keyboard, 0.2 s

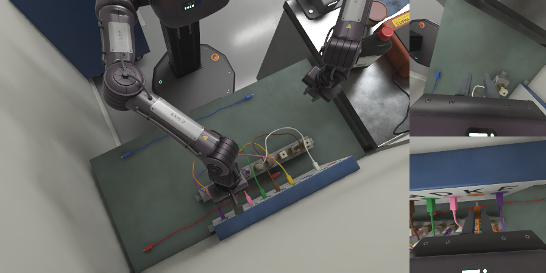R 82 961 6, 17 93 -33, -90 0 -44, 12. L 366 966 360, 0 100 0, 72 0 -69, 26. Base. Camera 1143, 0 98 22, 100 0 0

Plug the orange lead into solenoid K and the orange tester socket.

R> x12
